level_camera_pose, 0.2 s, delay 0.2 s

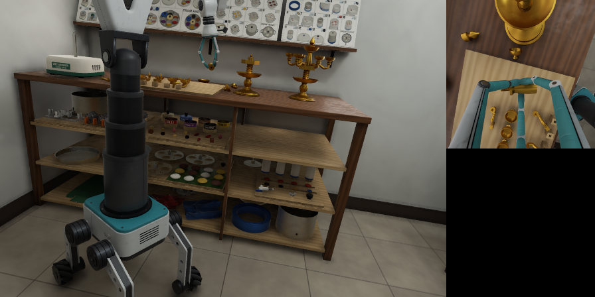R -45 81 1560, 19 98 6, -41 14 -90, 12, tips 0 -5 198, 5 0 196, -23 15 199. Base. Camera 1016, 3 33 94, 100 -10 0
R489520640519598506459514410012t500500500i500500500m500500500 B500500500

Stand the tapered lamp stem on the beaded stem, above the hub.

R496514640538592514535500406018t500520491i477489489m533478486
